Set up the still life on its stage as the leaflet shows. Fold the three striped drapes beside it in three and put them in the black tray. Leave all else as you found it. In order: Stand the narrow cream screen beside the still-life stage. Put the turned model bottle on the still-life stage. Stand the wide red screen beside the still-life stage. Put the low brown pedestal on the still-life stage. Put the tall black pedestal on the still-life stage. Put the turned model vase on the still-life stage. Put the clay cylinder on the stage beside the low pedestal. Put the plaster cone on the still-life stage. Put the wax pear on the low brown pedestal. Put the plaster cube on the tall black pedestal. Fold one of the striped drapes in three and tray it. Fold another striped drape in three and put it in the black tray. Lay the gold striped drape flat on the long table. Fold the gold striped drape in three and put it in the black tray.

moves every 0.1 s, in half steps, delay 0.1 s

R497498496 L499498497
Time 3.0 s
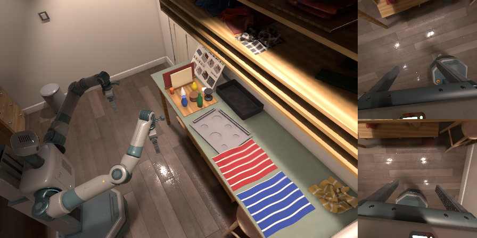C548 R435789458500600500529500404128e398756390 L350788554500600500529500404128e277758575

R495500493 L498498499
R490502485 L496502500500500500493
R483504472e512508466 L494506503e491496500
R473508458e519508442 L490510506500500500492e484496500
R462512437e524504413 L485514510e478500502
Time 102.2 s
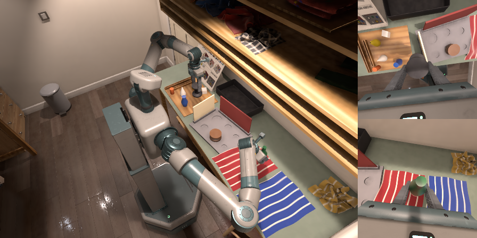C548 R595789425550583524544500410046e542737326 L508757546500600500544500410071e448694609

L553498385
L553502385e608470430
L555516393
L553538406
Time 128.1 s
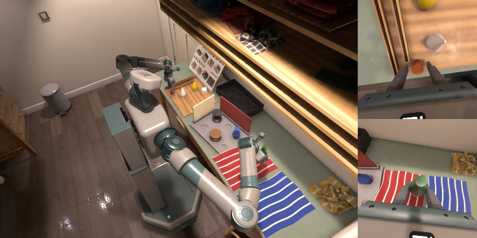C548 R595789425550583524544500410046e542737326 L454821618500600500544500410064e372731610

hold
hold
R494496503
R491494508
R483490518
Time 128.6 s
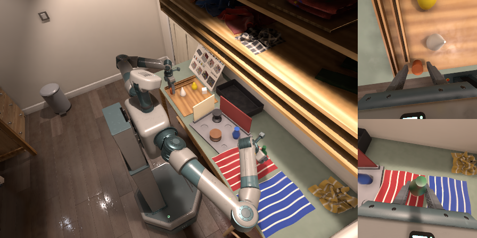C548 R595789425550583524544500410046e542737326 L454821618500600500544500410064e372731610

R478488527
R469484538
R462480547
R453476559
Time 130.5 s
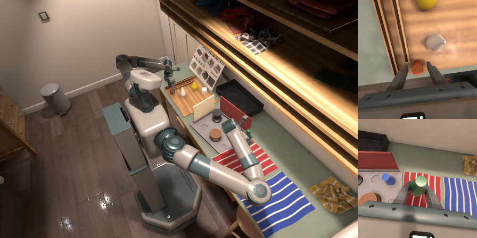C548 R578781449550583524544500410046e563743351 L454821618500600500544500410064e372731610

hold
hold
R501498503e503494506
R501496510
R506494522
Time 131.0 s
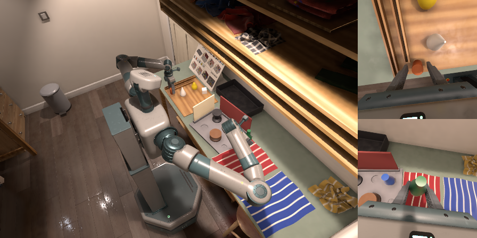C548 R578781449550583524544500410046e563743351 L454821618500600500544500410064e372731610

R509492533499500502500
R514490545
R516490557
R511490570
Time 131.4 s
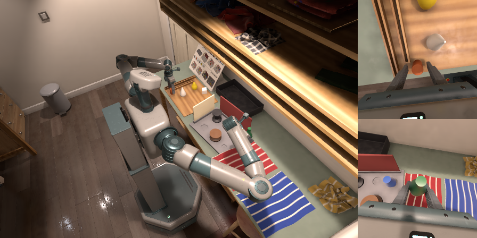C548 R580781453549584524544500410046e566743356 L454821618500600500544500410064e372731610

R501492583500500500500
R486494591
R469496595e538500620
R458498596e534482623
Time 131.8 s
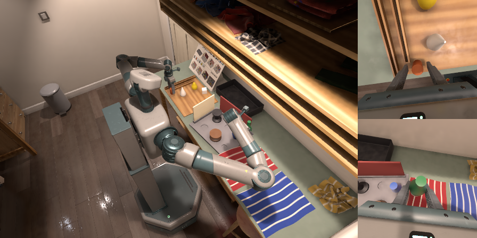C548 R581780465549584523544500410046e572744371 L454821618500600500544500410064e372731610

R453498595e531458616
R451498594e525448619 L499496497
R451500594e518444618
R450500593e513448615
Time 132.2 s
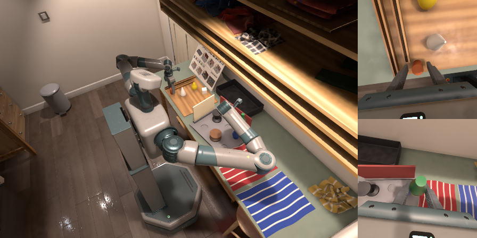C548 R575780481549584523544499410046e577740390 L454821619500600500544500410064e372731610

R451500594e505458618 Le502500501
R450500593e501452617
R451506592e497462615
R456518586e491478605
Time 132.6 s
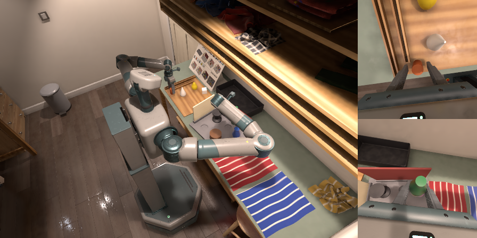C548 R566780498549584523544499410046e578730413 L454821618500600500544500410064e372731610

R463538578
R479564557
R491584536
R501594519
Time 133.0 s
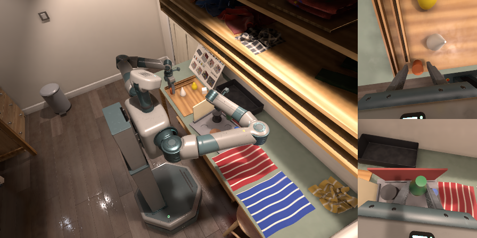C548 R561785509549584523544499410046e577731424 L454821619500600500544500410064e372732610

R502596508
R501590503e495560497
R500580500e494548499
R498566499
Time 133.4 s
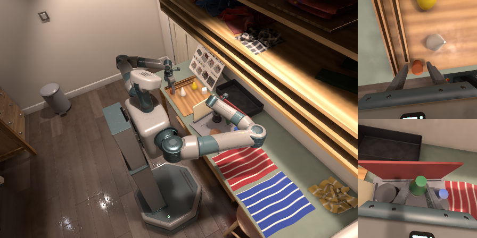C548 R562800512549584523544500410046e576741425 L454821618500600500544500410064e372732610

R499554497
R497540496
R499528497
hold
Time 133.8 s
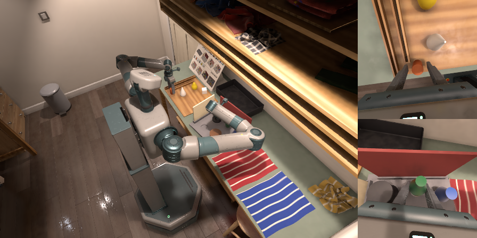C548 R562811512549584524544500410046e575748425 L454821618500600500544500410064e372731610

R499506497
hold
hold
hold
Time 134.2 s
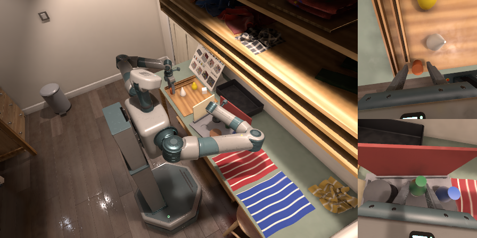C548 R562812512549584524544500410046e575749425 L454821618500600500544500410064e372731610

hold
R499500497
R499504497
R501508498
R501508498
R501508498
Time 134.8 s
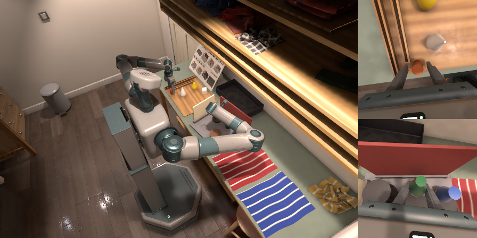C548 R562813512549584523544500410046e575749425 L454821618500600500544500410064e372731610

R498506499
R498504499
R498504499
R499504497
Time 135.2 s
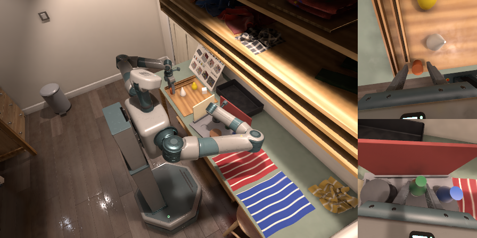C548 R562815512549584523544500410046e575750425 L454821618500600500544500410064e372731610

R499504497
R499504497
R499504497
R499504497
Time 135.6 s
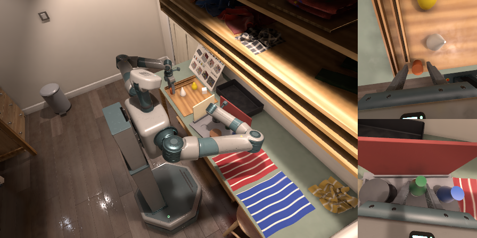C548 R562816512549584524544500410046e575751425 L454821618500600500544500410064e372731610

R499504497
R499506497
R499498497
hold
hold
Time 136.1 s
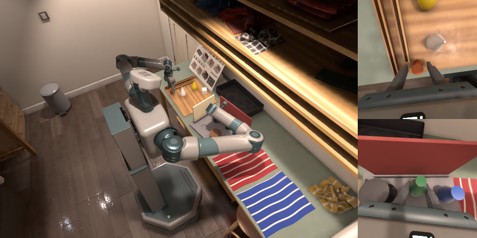C548 R562816512549584524544500410046e574751425 L454821618500600500544500410064e372731610

hold
hold
hold
R499498497500500500522
hold
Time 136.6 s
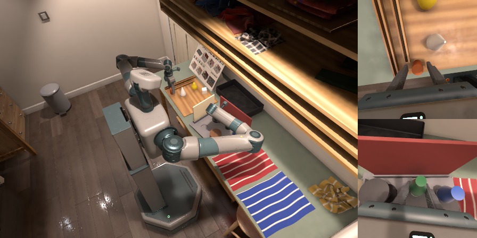C548 R562816512549584524544500410046e574751425 L454821618500600500544500410064e372731610

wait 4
R495494497
R491488495
R486476492
R481464489
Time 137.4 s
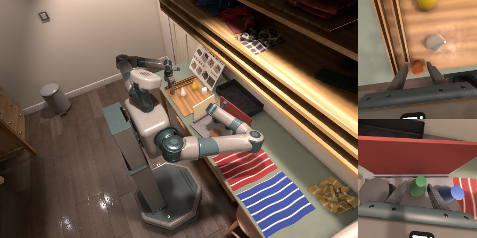C548 R562815512549584524544500410068e574751425 L454821618500600500544500410064e372731610

R474452485
R467442481
R461428476499500502500e506458510
R455418470e508444511
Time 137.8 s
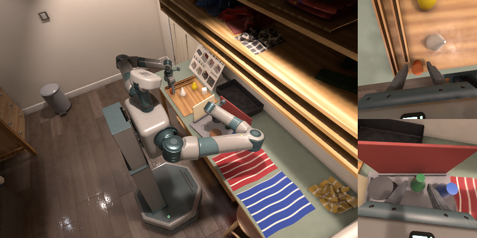C548 R558809510549584524544500410068e575748425 L454821618500600500544500410064e372731610

R458410460496500507500e510416503
R462406449493500512500e513400485
R471406438492500518500e513404464
R478412425489500524500
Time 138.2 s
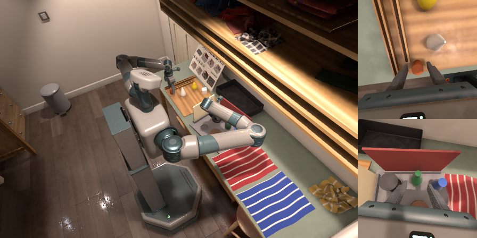C548 R552796505547585523544500410068e576738426 L454821618500600500544499410064e372731610

R489422413488502525500
R499434403488502525497
R513454395487500523500
R523472389488500521497
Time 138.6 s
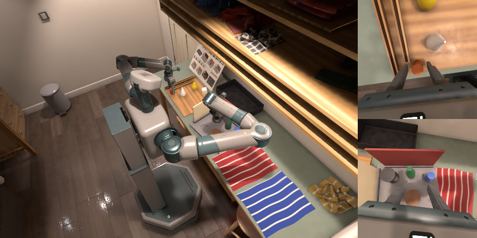C548 R549784493536592518544500410067e578726415 L454821618500600500544499410064e372732610

R532488387489500519500
R535496384491500520500
R535500384492500518500e481502358
R535500384491500516496
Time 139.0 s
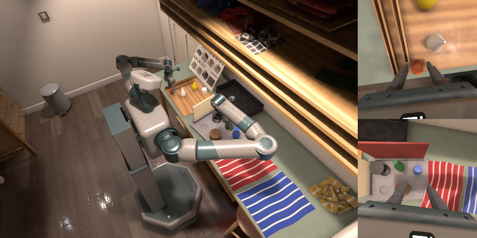C548 R553780476525596513544500410064e578725394 L454821618500600500544499410064e372732610

R533502383491500516500
R533504383492500514500
R531504384492502514500
R529504383493502512496
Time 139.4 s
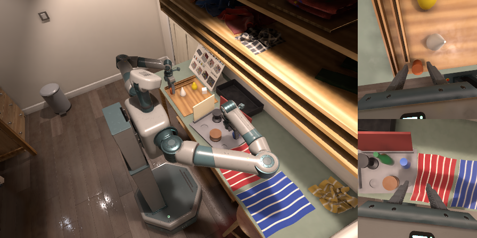C548 R559781458517598509544500410060e573726372 L454821618500600500544499410064e372731610

R525506383493502512500
R523508382493500512500
R521510381494500510500
R518512382494500510496
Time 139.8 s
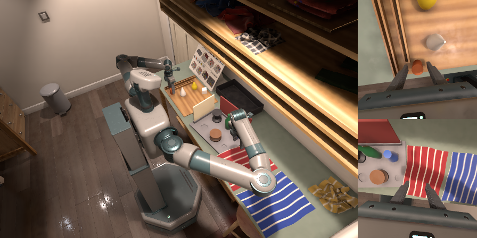C548 R563782441510599505544501410056e565727353 L454821618500600500544499410064e372731610

R517512384495500509500
R515512387495500509500
R514510398495500509500
R512508410496500507500
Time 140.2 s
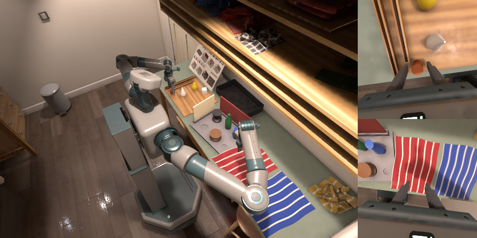C548 R566784423504600503544501410052e554729337 L454821618500600500544499410064e372731610

R510506425494500506500
R508506438495500504497
R506504453496500503497
R503502465
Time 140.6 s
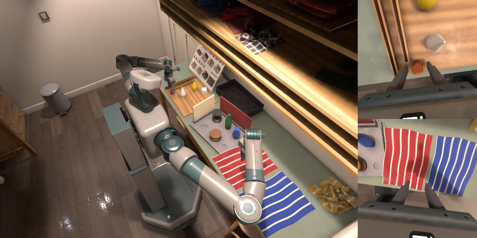C548 R568785410501600501544501410049e545729328 L454821618500600500544500410064e372731610

hold
R500500488
hold
hold
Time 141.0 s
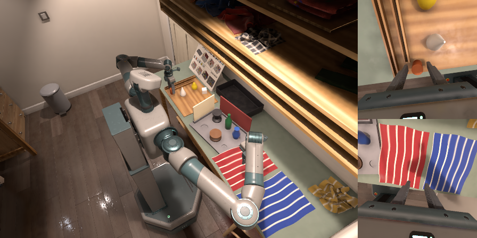C548 R568786406500600500544500410049e542729325 L454821618500600500544500410064e372731610

hold
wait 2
L498498499500500500494
hold
L498498499500500500494
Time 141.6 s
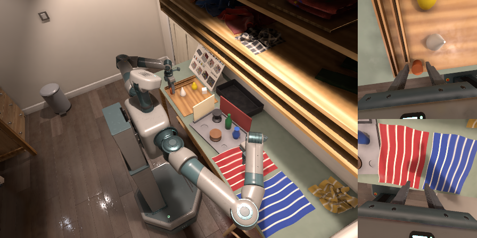C548 R568786405500600500544500410049e542729325 L454821618500600500544500410058e372731610

hold
L498498499500500500494
hold
L498498499500500500494
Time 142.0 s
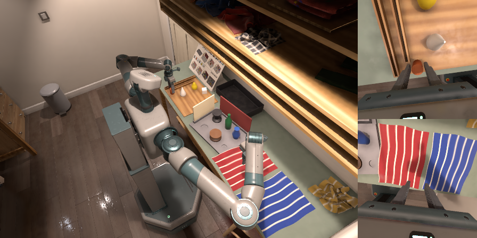C548 R568786405500600500544500410049e542729325 L454821618500600500544500410046e372731610

hold
L499498497500500500494
hold
L501498498500500500494
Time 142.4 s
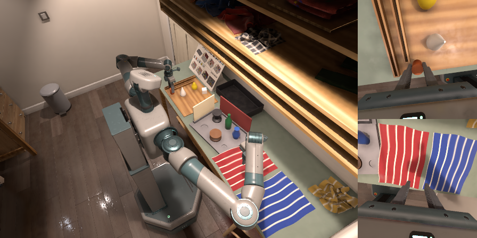C548 R568786405500600500544500410049e542729325 L454821618500600499544500410035e372731610

hold
hold
L498498499
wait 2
L498488499
L498476499
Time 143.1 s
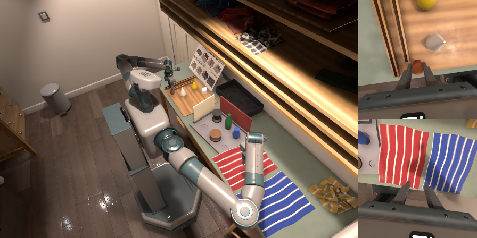C548 R568786405500600500544500410049e542729325 L454821618500600499544499410035e372731610

L500452500
L501432498
L503406495
L507390488
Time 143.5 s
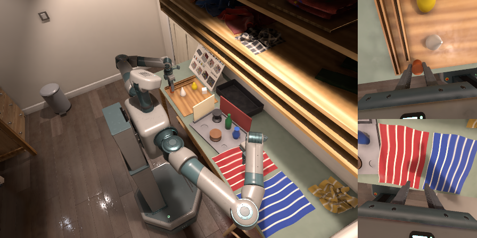C548 R568786405500600500544500410049e542729325 L454815618500600499544499410035e371731609

L517380470
L529382448
L543396423
L554410404
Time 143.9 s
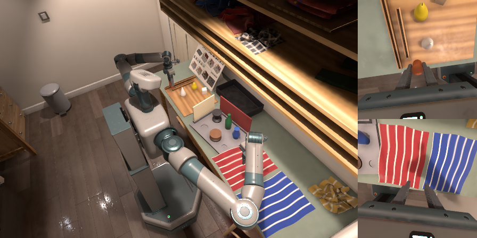C548 R568786405500600500544500410049e542729325 L456798615500600500544499410035e371729610

L558422393
L562428386
L563430384e598462530
L563432384e606452528
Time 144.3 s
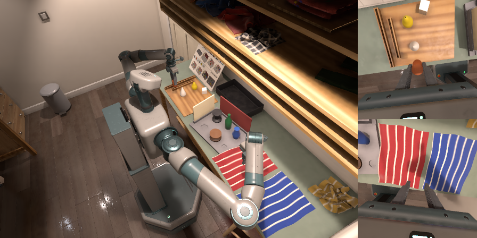C548 R568786405500600500544500410049e542729325 L465785600500600500544500410035e382726614

L563434384
L563438384
L565444381
L569452378
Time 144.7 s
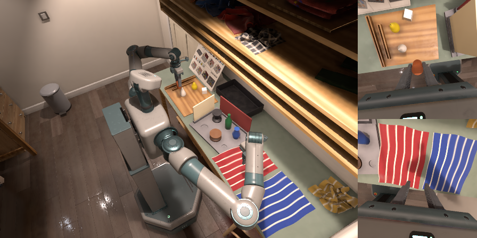C548 R568786405500600500544500410049e542729325 L475775582500600500544500410035e399718618

L571462375e649438497
L573472374
L572482373
L572490373
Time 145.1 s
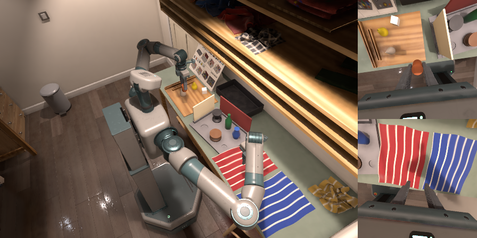C548 R569786405500600500544500410049e542729325 L486768563500600500544500410035e422709618

L574494372
L574496372e659458445
L574498372e656460434
L573498374
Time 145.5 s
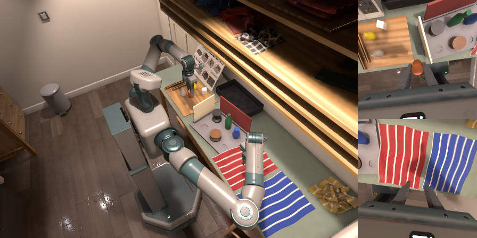C548 R569786405500600500544500410049e542729325 L497767543499600500544500410035e447702611

L573500374
L575502375
L575508375
L575514375
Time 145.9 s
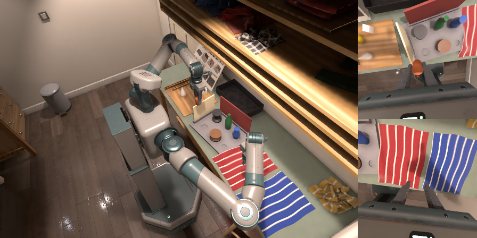C548 R569786405500600500544500410049e542729325 L509767523499600500544501410035e471696599

L576522377
L575530379499500497500e610506394
L575538384e602512392
L575546386
